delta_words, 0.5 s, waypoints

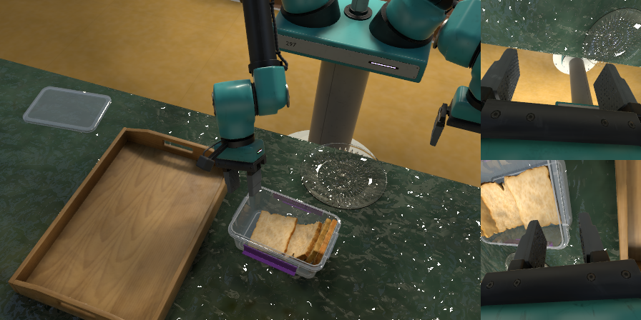R 15 824 638, 13 89 -44, -85 33 41, 42. L 416 646 604, 0 100 0, -93 0 36, 94. Camera 1687, 1 76 65, 100 -1 0

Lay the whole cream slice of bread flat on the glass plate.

R right 66 up 35 away 2 tipaway 13 ccw 2 tipleft 4 open 40 L right 0
